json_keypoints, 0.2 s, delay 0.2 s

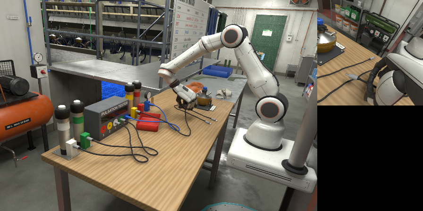R 510 -190 48, 5 -24 -97, -98 -17 -1, 0, tips 26 59 154, 29 76 156, 9 64 88, -15 62 79, -31 60 72. Base. Camera 132 1016 531, 40 -85 -35, -89 -45 8
{"arm": {"points": [503.5, -161.3, 164.4, 519.7, -187.8, 48.1, 500.0, -191.3, 47.9], "thumb": [25.6, 58.6, 154.4], "index": [28.5, 75.6, 156.1], "middle": [9.4, 64.0, 88.4], "ring": [-14.6, 61.6, 79.0], "little": [-31.2, 59.8, 71.9]}, "base": [0.0, 0.0, 0.000]}

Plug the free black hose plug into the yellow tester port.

{"arm": {"points": [503.3, -158.8, 165.0, 519.4, -185.7, 48.8, 499.7, -189.1, 48.6], "thumb": [26.2, 71.6, 147.4], "index": [28.9, 63.3, 149.0], "middle": [9.4, 63.8, 88.4], "ring": [-14.6, 61.6, 78.8], "little": [-30.2, 59.2, 72.3]}, "base": [1.0, 78.8, 0.000]}
